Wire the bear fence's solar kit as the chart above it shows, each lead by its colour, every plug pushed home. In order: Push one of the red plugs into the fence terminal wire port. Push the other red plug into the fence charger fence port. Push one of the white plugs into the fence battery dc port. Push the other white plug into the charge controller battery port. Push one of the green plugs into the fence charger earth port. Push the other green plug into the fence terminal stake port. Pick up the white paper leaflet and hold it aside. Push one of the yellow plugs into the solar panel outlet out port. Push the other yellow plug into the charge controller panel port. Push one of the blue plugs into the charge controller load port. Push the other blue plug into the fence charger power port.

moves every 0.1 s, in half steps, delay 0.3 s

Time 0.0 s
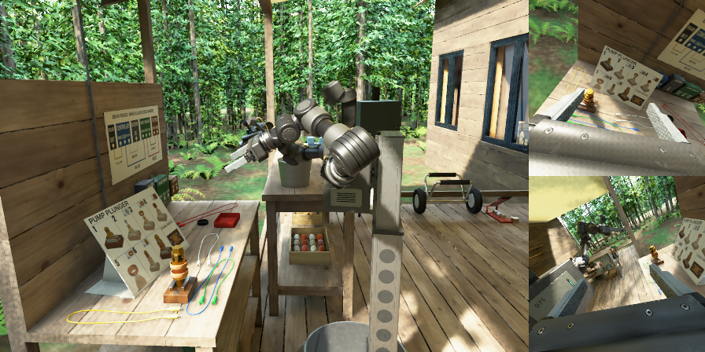C513 R487559689500507400403526501110e540589776 L471555548414550512505486599110e557538489

hold
R500496500 L500496500
R500488500e500488500 L500488500e500488500
R500476500e500476500 L500476500e500476500
R502464500e500464500 L502464500e498464500
R502456500e500456500 L502456500e500456500
R502444500e498448500 L500444500e504446502
R500446500e498448500 L500446500e504448502
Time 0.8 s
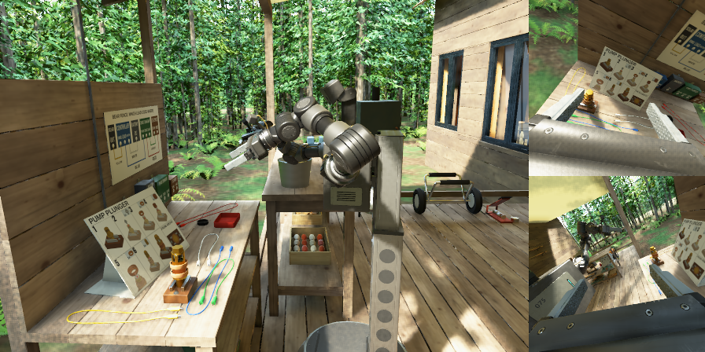C513 R487556689500507400403526501110e540586776 L471553548414550512505486599110e557536489

R500448500e498450500 L500448500e504450502
R500456500e500456500 L500456500e500456500
R500456500e500456500 L500456500e500456500
R500456500e500456500 L500454500e500456500
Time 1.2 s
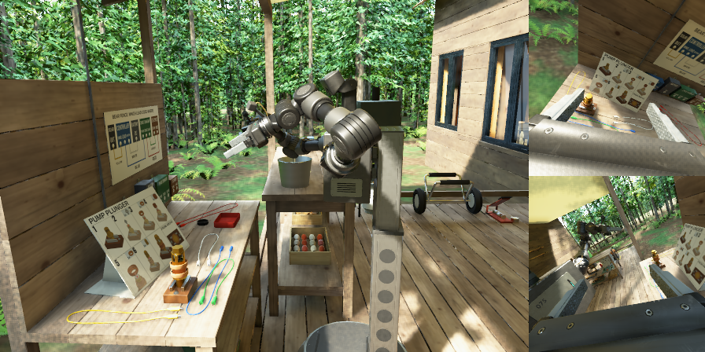C513 R487546689500507400403526501110e539577776 L471543548414550512505486599110e558526490

R500456500e500456500 L500456500e500456500
R500454500e500456500 L500456500e498456500
R500454500e500456500 L502454502e498454500
R500454500e500454500 L502454502e500454500
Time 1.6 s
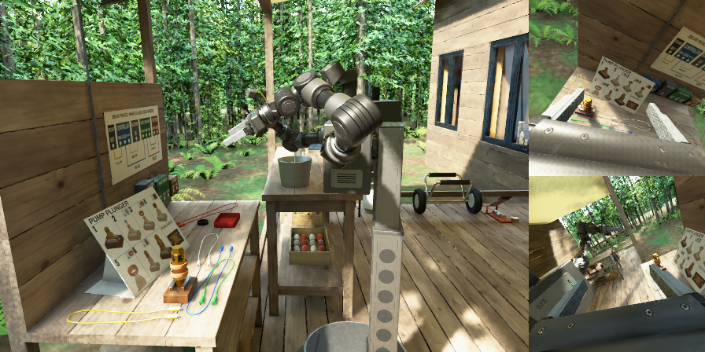C513 R487537689500507400404526501110e539568776 L471534548414550512505486599110e558517490

R500454500e500454500 L500454500e500454500
R502456500e500456500 L500456500e500456500
R502456500e500456500 L500454500e500456500
R500456500e500456500 L500456500e500456500
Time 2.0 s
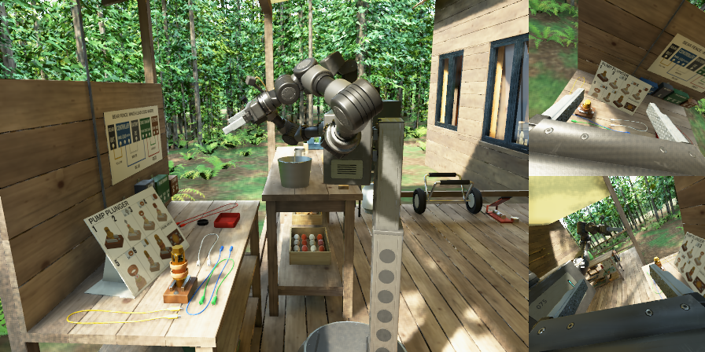C513 R487528689500507400404526501110e539559776 L471524548414550512505485599110e558508490

R500456500e500456500 L500456500e500456500
R500456500e500456500 L500458500e498458500
R500460500e502458500 L500460500e498460498
R500468500e504462500 L500468500e494466496
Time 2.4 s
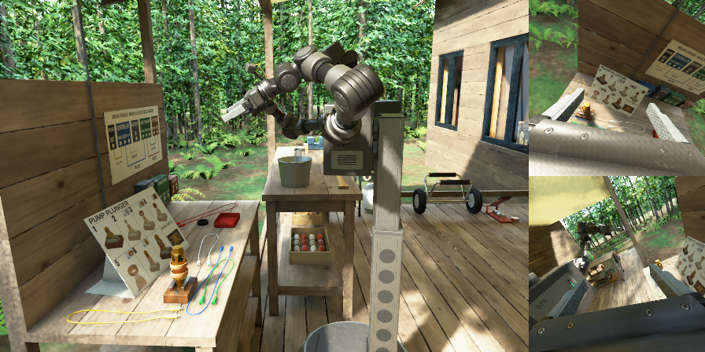C513 R487519689500507400404526501110e539550776 L471516548414550512505486599110e558499490

R500480500e504476500 L500480500e494478498
hold
L500498500
hold
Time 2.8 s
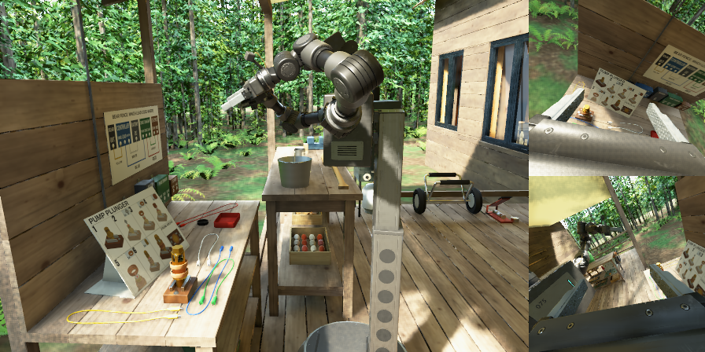C513 R487511689500507400403526501110e539542776 L471508548414550512505486599110e557491489

hold
hold
B500500502
B500500510
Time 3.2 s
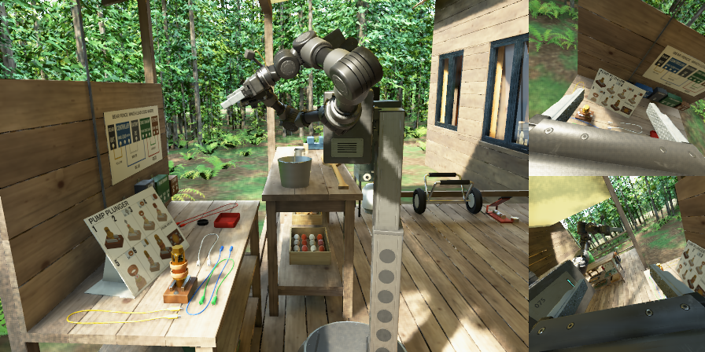C513 R487511689500507400404526501110e540541776 L471507548414550512505486599110e557490489

R500500500 B500500525
R500500498 L502500496 B500500542
Le508496502 B500500555
R500498492 B500500564
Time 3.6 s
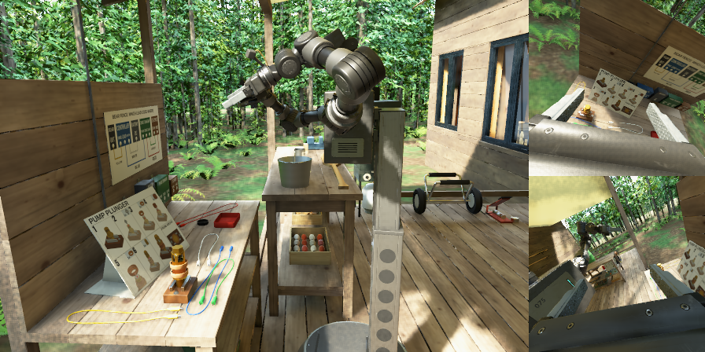C513 R486510688502507400403526500110e538541775 L472507546414550510503486599110e558490489

L502498494 B500500569
B500500571
L502498502 B500500570
B500500565
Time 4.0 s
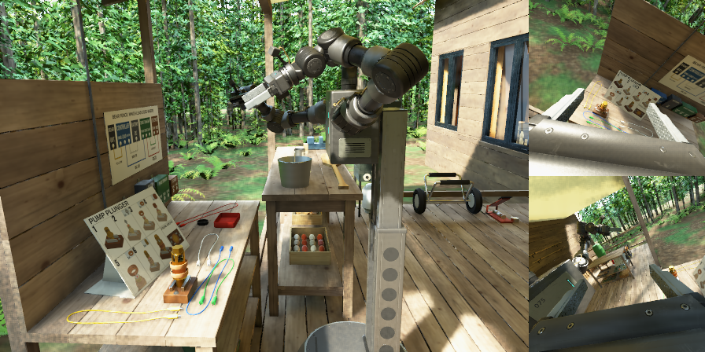C513 R479511667519507402405526483110e518541765 L489507526413550496487486598110e582489485

B500500555
B500500543
L498500502 B500500529
R500500504 L496498504 B500500513
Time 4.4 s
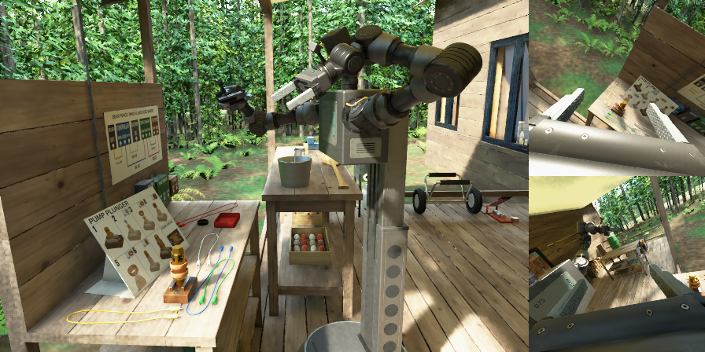C513 R475510643538507408410526465110e493541745 L514507506416550479468485594110e613490484

R498500508 L494498506e492498498 B506500503
B518500499
B533500499
B545500500
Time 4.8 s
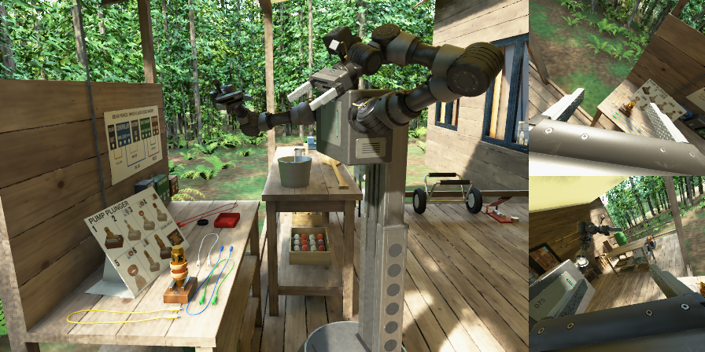C513 R475510634545507411413526458110e484541735 L523507500418550473461485591110e627490486

R484506493 B555500500
B561500500
B562500500
B561500500
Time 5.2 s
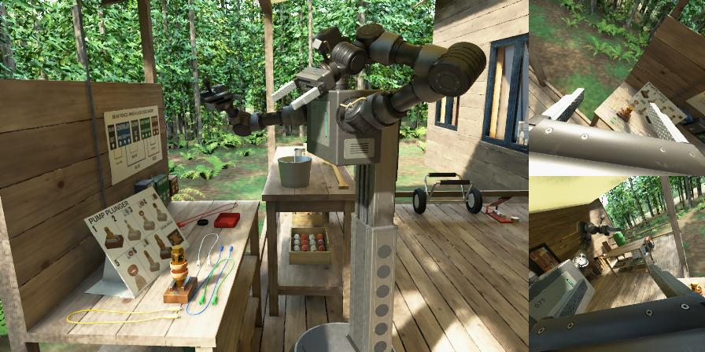C513 R461510632544507411413526459110e472541733 L509506498417549473461485591110e614490484

B555500500
B546500500
B535500501
B521500500
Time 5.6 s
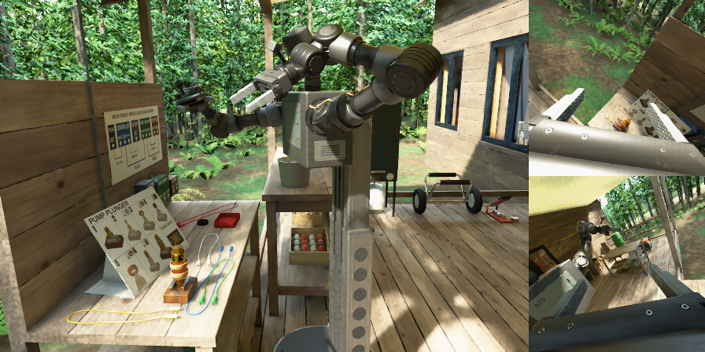C513 R434511627545507411413526459110e446541728 L482507493418550473461486591110e589490479

B508500502
B501500513
B499500531
R506498496 L508498498 B499500549
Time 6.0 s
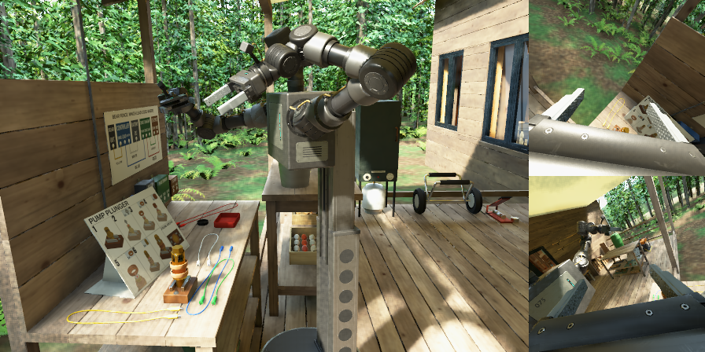C513 R420511624545507411413527458110e431541725 L468508490418550473461486591110e574490476

Le508498504 B500500560
B500500562
R498500496 L500502496 B500500556
L504498504 B500500543
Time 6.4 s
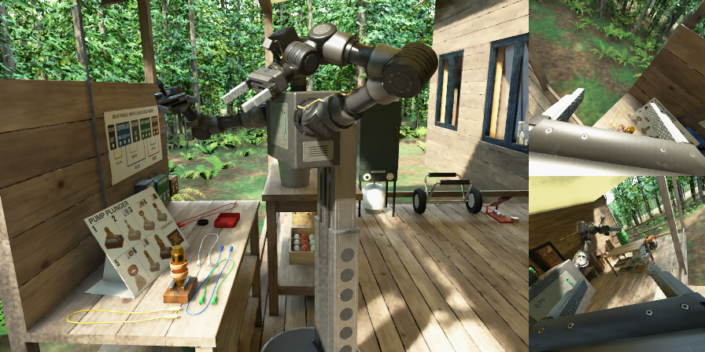C513 R423510612553507416417526450110e424541716 L485506484421550464452486586110e585490479

B500500525
R498500508 L496498506
R494502506 L490500504e492500494
L492500502
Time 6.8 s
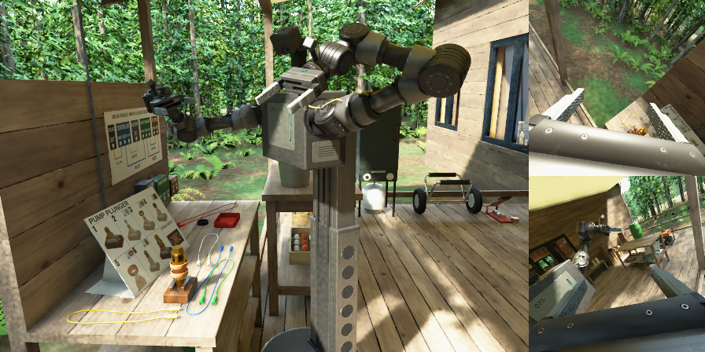C513 R427510592566507425426526438110e410541694 L507507475427550453440485578110e610490488

hold
hold
hold
hold
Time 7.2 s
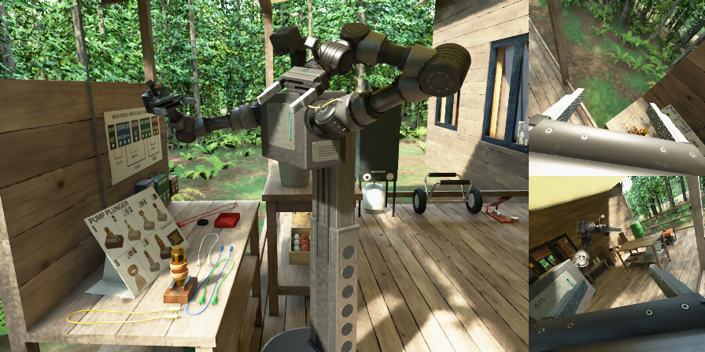C513 R426511593566507425426526438110e409541693 L507507476427550453439485578110e611490488

hold
hold
hold
hold
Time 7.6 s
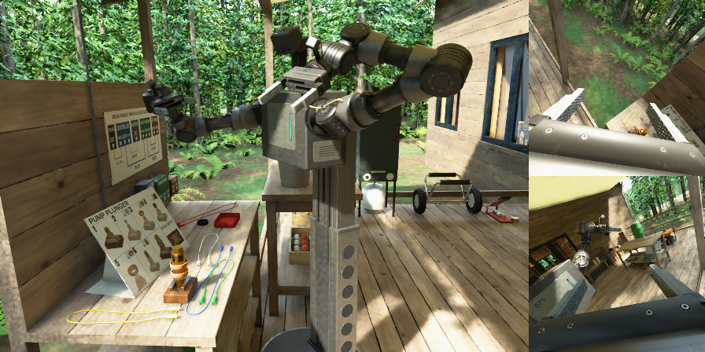C513 R427510593566507425426526438110e409541693 L507507476427550453439485578110e611490488

R500512512502504500460
R495528526506506502460
R486548545510512504460
R482562559514516505460
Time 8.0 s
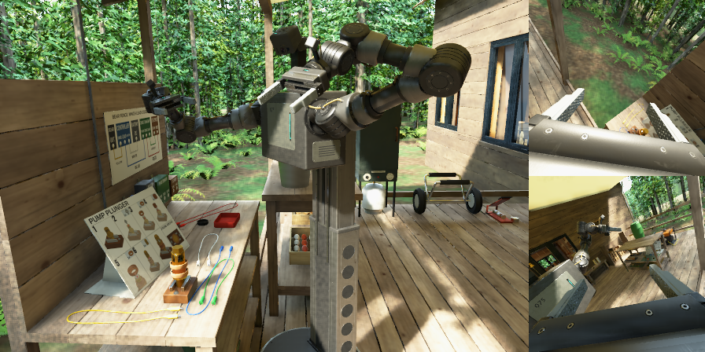C513 R426511593566507425426526438110e409541693 L507507476427550453439486578110e611490488

R479576571516518505460
R481582577518520505460
R479586579520520505465
R479586579520520507500
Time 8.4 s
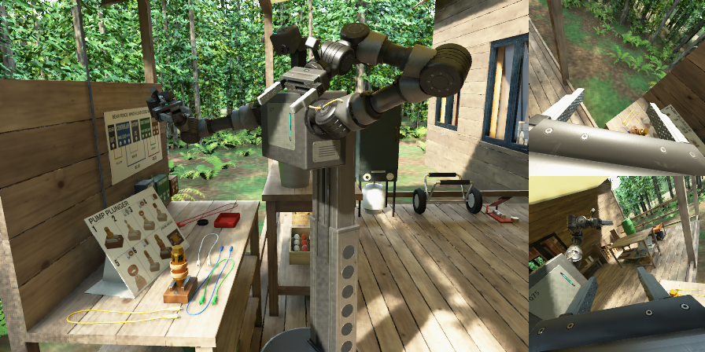C513 R424521602559514420420529447068e412543703 L507507476427550453439485578110e611490488

R479588581520520507500
R479586581520522507500
R479586581520522505500
R477584581518520505500
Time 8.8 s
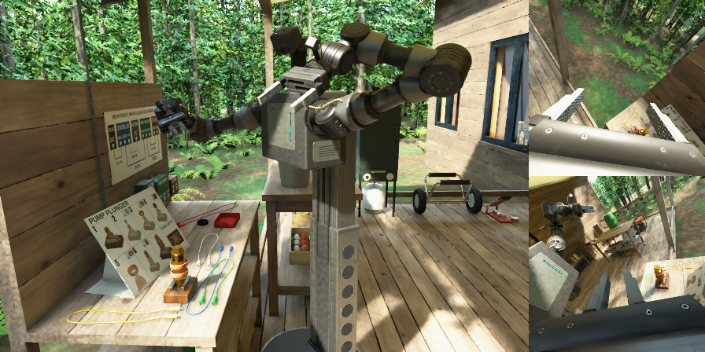C513 R420535615548525416414531460025e421545722 L507507476427550453439485578110e611490488

R479586581518520507500
R477588581520522507500
R479586581520522507500
R477586581520520505500
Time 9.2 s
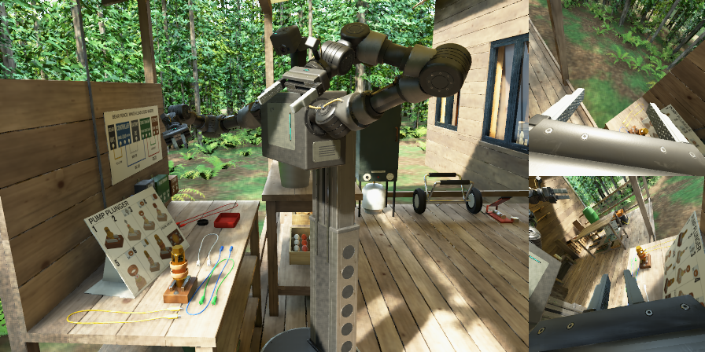C513 R415552631534537414408532477025e432543739 L507507476427550453439485578110e611490488

R479584581520520505500
R477584581520522507500
R477586583520522507500
R477586585518522507500
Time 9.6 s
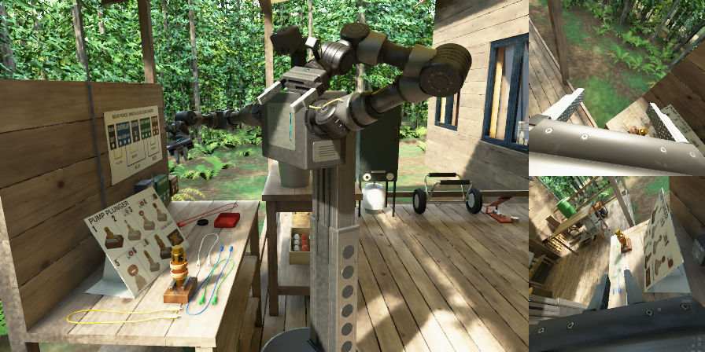C513 R410572650518551416404529497025e444536751 L507507476427550453439485578110e611490488

R479586585518522505500
R479586585520522505500
R479586585520522507500
R479584585520520507500
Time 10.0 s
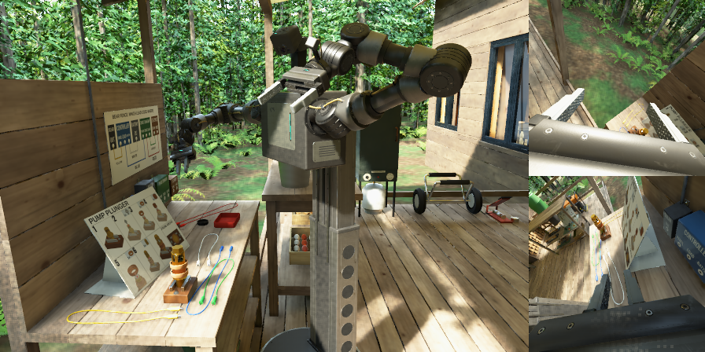C513 R406589666504562421404524514025e452527758 L507507476427550453439485578110e611490488

R478586587520522507500
R477584585520522505500
R479584585520522505500
R479584583518520505500
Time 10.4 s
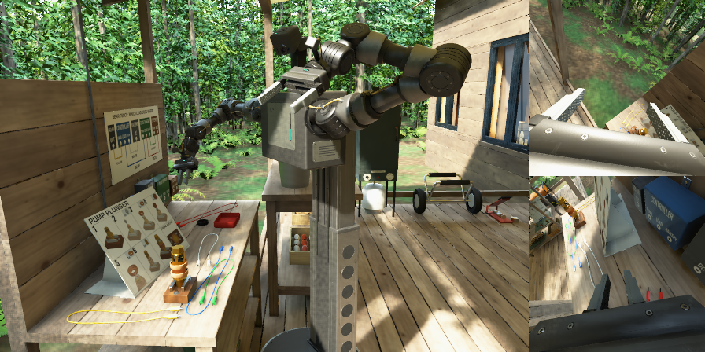C513 R402603681492570429406519529025e455522760 L507507476427550453439486578110e611490488

R479584581518520507500
R479578571516518507500
R482570555514516505500
R483558535514514505500
